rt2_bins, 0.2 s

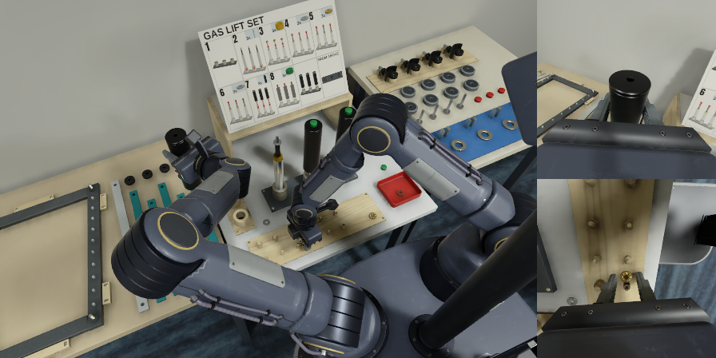R 359 100 26, 0 0 -100, -99 -12 0, 35. L 564 349 364, 88 37 -29, 39 -92 0, 50. Base. Camera -94 349 1051, 56 -19 -81, -39 -92 -5

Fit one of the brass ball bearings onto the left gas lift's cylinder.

0 129 128 125 128 128 128 174 128 128 128 128 128 128 163 128 128 128
